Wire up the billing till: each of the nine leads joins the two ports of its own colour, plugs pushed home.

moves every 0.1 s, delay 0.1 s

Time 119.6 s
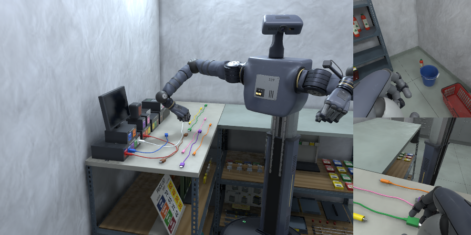C516 R511639710515587547595500470019t515523624i516571626m506544574r490541566l479539560e526559739 L624578513454586521543500590015t517474606i517432608m507456574r490460566l479461560e726570549

R497500457499504500500
R497499458499503500500
R497499458500503500500
R496500457500504500500
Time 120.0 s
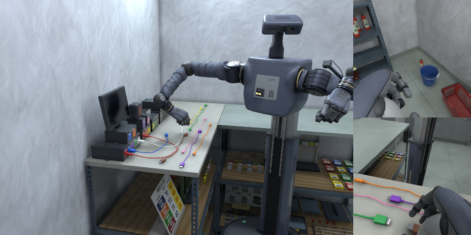C516 R510639691518587547594500465019t515523624i516571626m506544574r490541566l479539560e517562730 L624578513454586521543500590015t517474606i517432608m507456574r490460566l479461560e726570549

R497500460500504500500e481501476
R499500476
R499499493
hold
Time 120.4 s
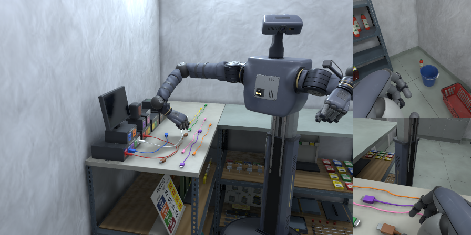C516 R509638675520586546592500460019t515523624i516571626m506544574r490541566l479539560e510563720 L624578513454586522543500590015t517474606i517432608m507456574r490460566l479461560e726570549

hold
hold
hold
R504511510500498500500
